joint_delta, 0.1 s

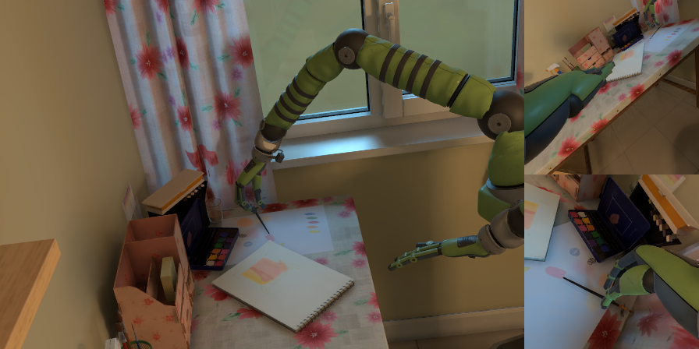R joints 71 44 -6 76 -127 -29 87, 316 -885 47, -8 4 -100, 89 -45 -9, 17, tips 15 25 147, 23 57 144, 6 57 144. L joints -3 66 41 131 -153 45 102, 385 -188 120, 10 -19 -98, -47 86 -21, 31, tips 63 -122 85, 27 -162 112, 4 -174 118. Torso joints 509. Camera 1421 435 1125, -57 -66 -49, -70 70 -14

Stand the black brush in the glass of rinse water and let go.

R502504502498501502498501t500500500i500500500m500500500 L500500500500501500500501t500500500i500500500m500500500
